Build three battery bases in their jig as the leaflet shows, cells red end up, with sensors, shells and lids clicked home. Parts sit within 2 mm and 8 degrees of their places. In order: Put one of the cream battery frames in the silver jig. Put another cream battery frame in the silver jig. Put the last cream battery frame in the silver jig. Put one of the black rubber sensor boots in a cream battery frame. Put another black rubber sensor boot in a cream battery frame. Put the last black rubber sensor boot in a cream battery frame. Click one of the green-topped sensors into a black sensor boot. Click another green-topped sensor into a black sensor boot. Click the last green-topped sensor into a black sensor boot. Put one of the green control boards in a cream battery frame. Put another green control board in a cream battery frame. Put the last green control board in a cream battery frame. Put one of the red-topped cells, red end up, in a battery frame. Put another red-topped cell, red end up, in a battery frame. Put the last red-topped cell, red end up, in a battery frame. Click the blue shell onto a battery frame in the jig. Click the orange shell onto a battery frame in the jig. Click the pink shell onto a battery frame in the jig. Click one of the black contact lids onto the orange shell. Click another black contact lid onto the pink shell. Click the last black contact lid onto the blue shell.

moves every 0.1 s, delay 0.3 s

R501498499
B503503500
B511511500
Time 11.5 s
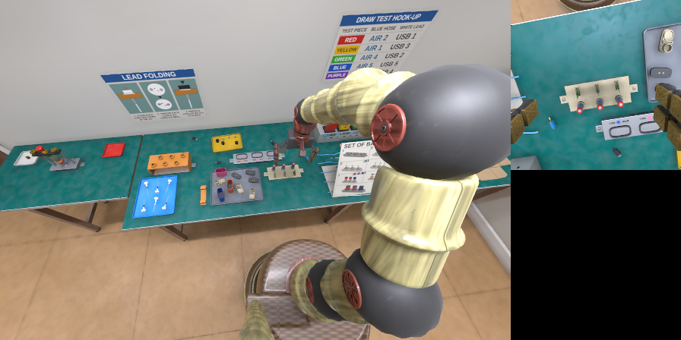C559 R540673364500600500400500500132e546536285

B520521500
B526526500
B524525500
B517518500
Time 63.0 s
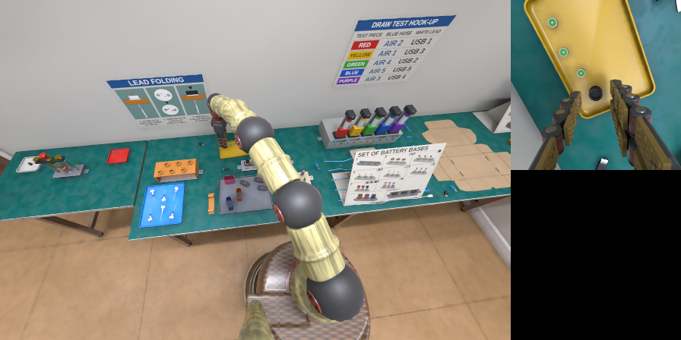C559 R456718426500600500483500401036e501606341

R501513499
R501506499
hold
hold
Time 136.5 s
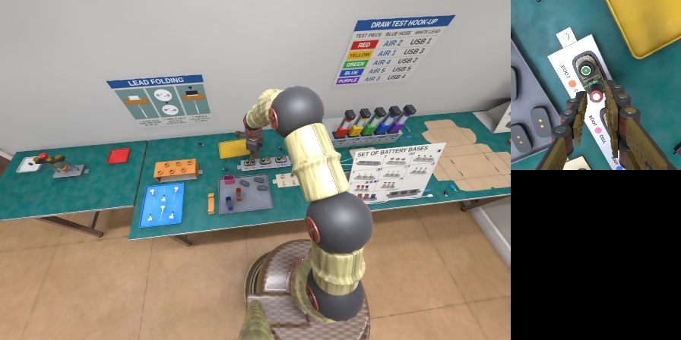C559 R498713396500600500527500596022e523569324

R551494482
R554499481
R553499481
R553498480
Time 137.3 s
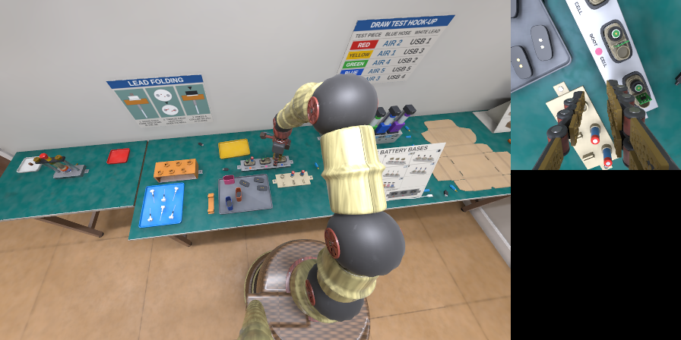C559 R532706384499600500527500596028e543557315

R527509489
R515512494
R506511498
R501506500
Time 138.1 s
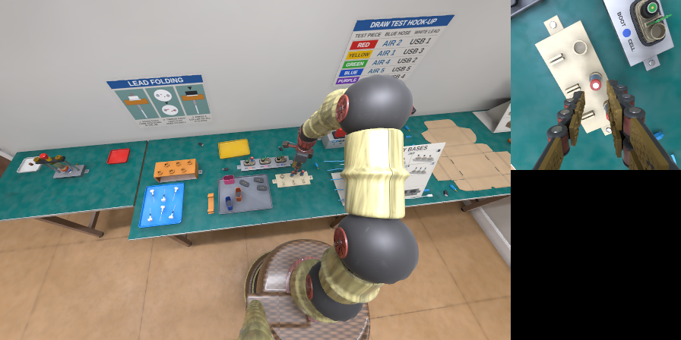C559 R552711378500600500527500596028e551558315

hold
R500501500
R499505500
R500511499
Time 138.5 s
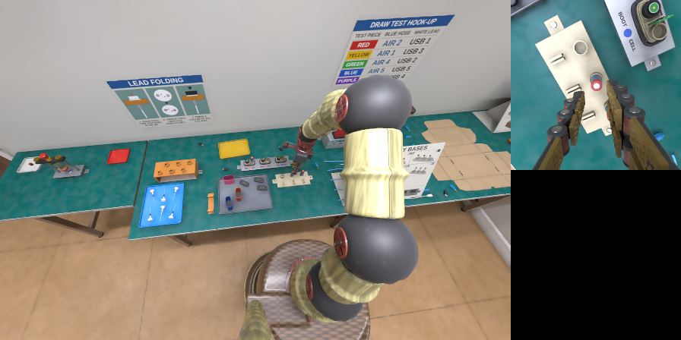C559 R552711378500600500527500596028e551558315

R501516499
R501516499
R501513499
R500507499
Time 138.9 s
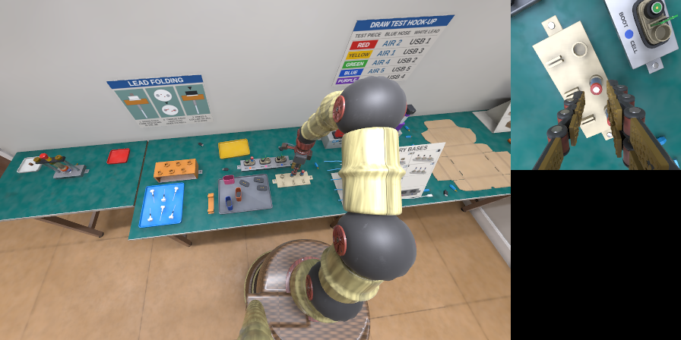C559 R552716378500600500527500596028e551561318

R501503499
Re499503508
R501500499
hold
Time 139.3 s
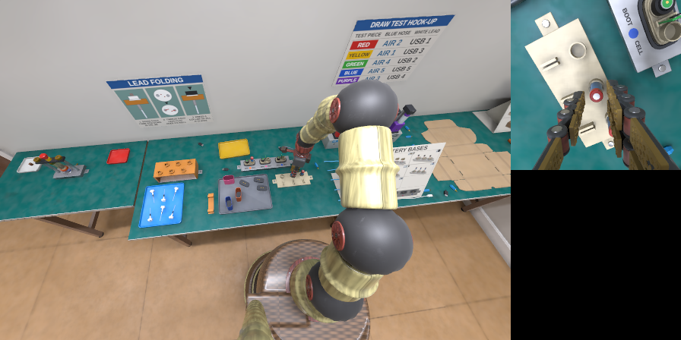C559 R552720378500600500527500596028e551563320

R500499499500500500480
hold
hold
R501498499
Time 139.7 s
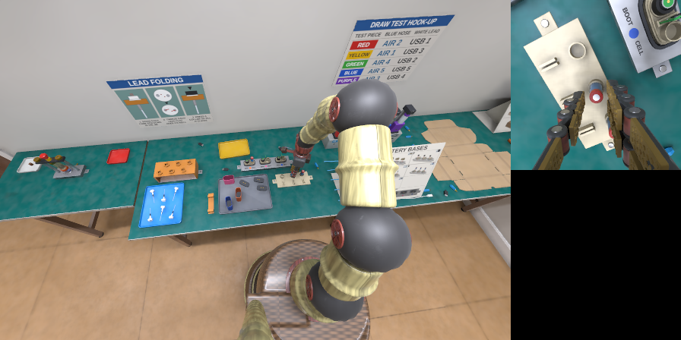C559 R552721378500600500527500596028e551563321

hold
hold
hold
hold
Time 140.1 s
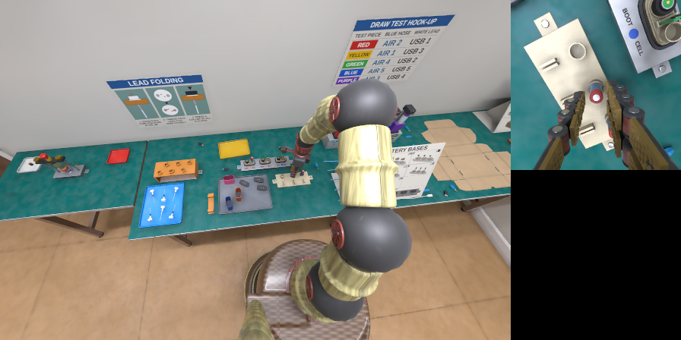C559 R552721378500600500527500596021e551563321

hold
hold
hold
hold
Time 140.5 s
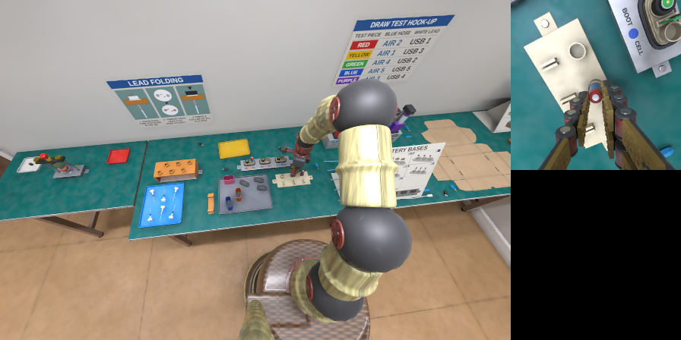C559 R552721378500600500527500596015e551563321

R501488499
R500475499
R498460501
R494453503
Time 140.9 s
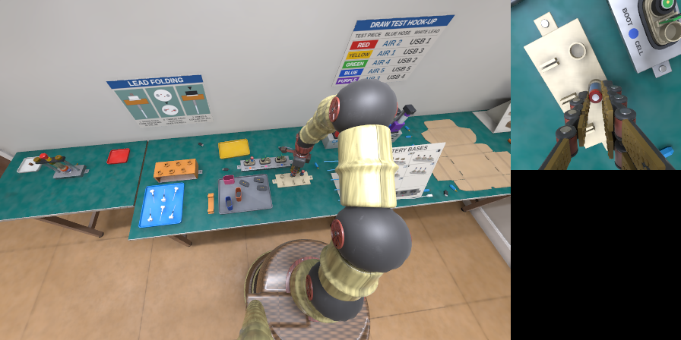C559 R552720377500600500527500596015e551562320

R481457513
R467468522
R457483530
R454492532
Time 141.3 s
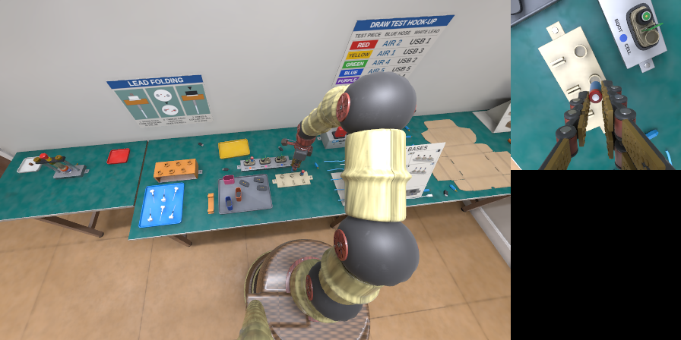C559 R548703380500600501527499596015e548554312

R455498529
R459498527
R467502520
R476507515
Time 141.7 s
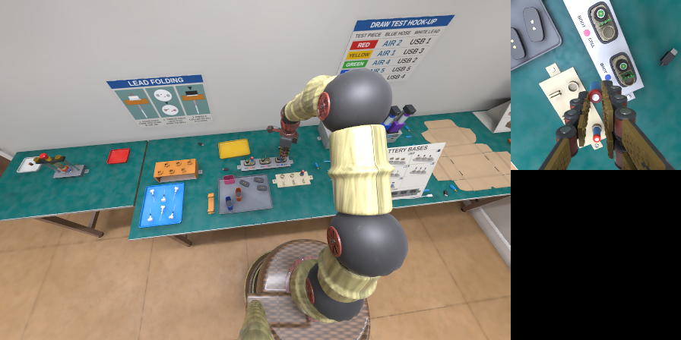C559 R530699392501600499527501596015e540557317

R488511508
R497512503
R501507499
hold
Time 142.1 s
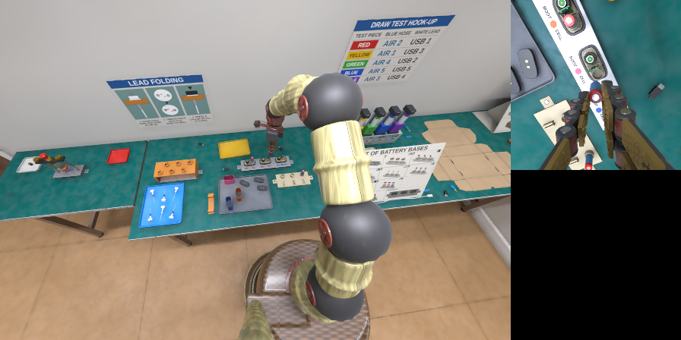C559 R520702400500600499527500596015e535562322

R501498499
hold
R501499499
hold
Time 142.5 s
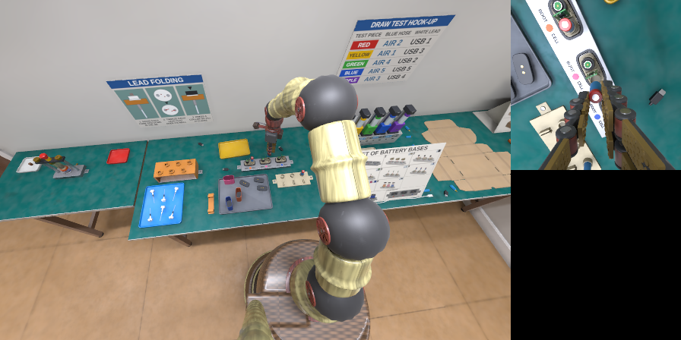C559 R519704400500600500527500596015e534563323

hold
R501500499
R501504499
R501509499
R501512499
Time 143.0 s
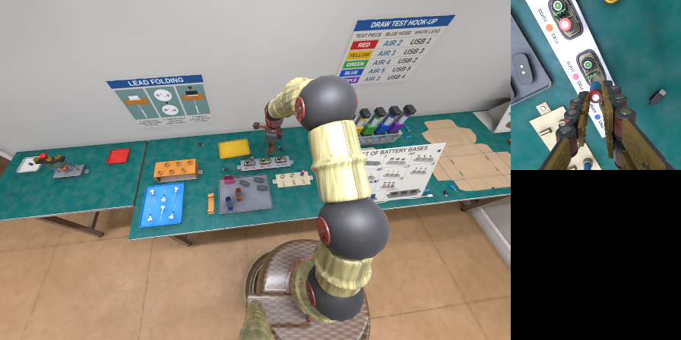C559 R519704400500600500527500596015e535564324

R501513499
R501511499
R501508499
R501506498
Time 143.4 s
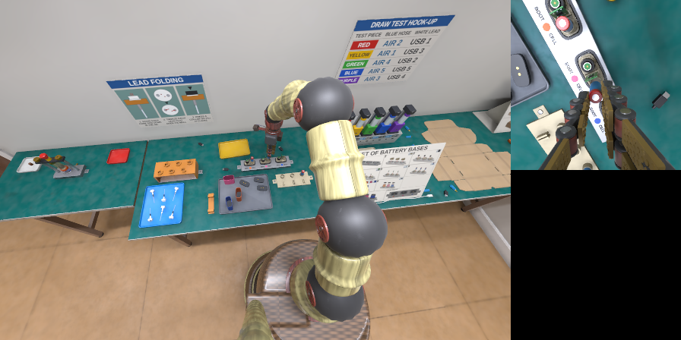C559 R520709400500600500527500596015e534566326

R501505498
R501505499
R501505499
R501504499
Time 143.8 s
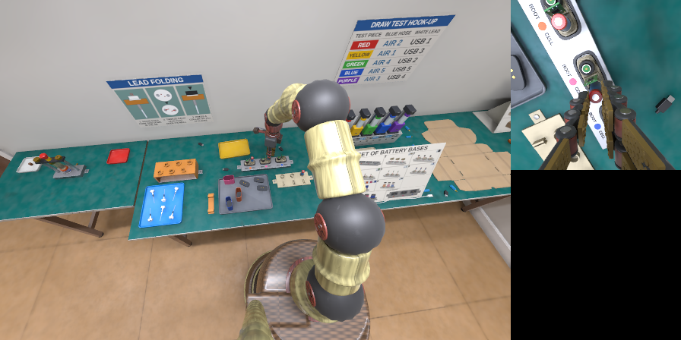C559 R520713399500600500527500596015e534568327

hold
hold
R501499499500500500510
R501499499500500500507
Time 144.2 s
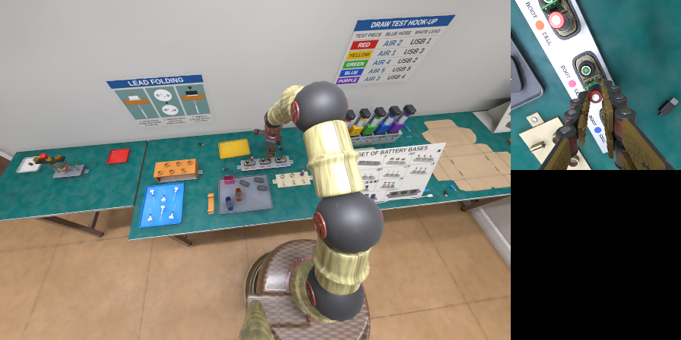C559 R520715400500600500527500596015e534570328

hold
hold
hold
hold
hold
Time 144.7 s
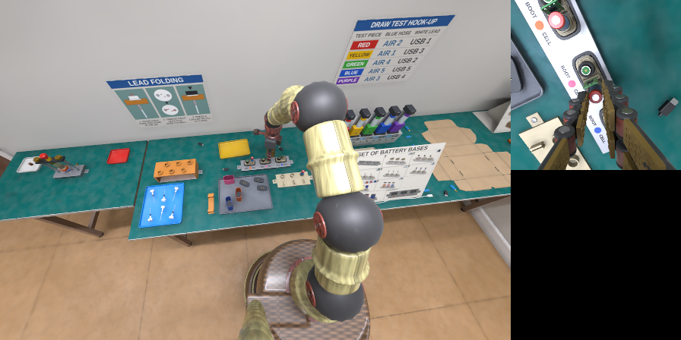C559 R520715399500600500527500596022e534570328

hold
R501487499500500500506
R504477498
R518473492
R536479482
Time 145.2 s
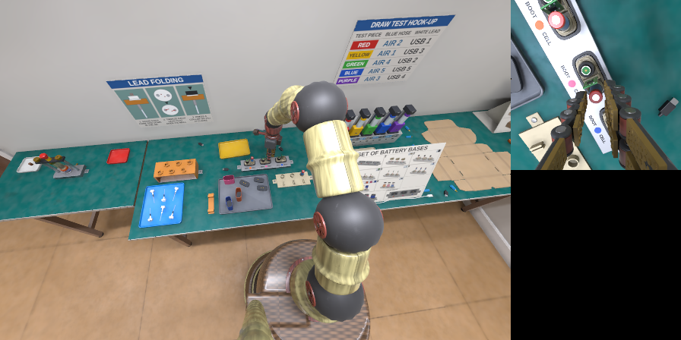C559 R520714399500600499527501596022e534569327

R548488477
R553495476
R554499476
R554499476
